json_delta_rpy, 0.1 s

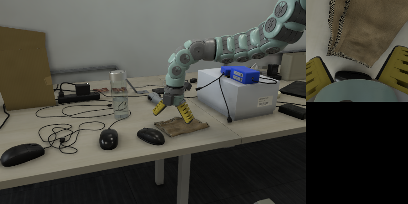R 511 232 42, 3 2 -100, -85 -52 -4, 87. Camera -241 732 437, 82 -46 -35, -49 -87 0

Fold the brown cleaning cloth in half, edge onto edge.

{"arm": {"position": {"x": -2.2, "y": -6.3, "z": 3.2}, "rotation": {"roll": 0.0, "pitch": 0.0, "yaw": -4.2}, "grip": 0.99}}
